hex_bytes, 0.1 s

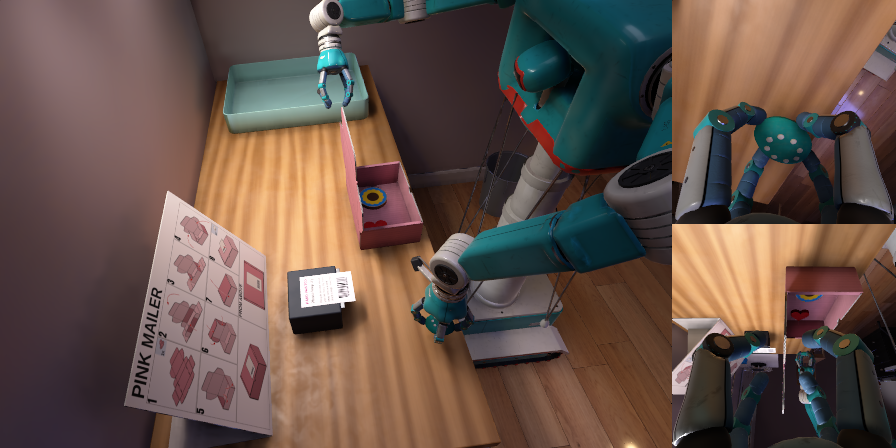R -28 558 927, 9 77 -63, 78 -45 -44, 49, tips 0 -31 124, 32 0 123, 0 32 124, -32 0 123. L 169 736 373, 1 100 0, 25 0 97, 39, tips 0 25 122, 31 0 122, 0 -28 124, -35 0 123. Base. Camera 795, -4 75 66, 100 6 0

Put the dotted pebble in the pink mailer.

8008008008008008009B180080080080080080080080080080080080086D8CC74380180683BCEF8008008008008008007F37F77FD8007F3800800800800
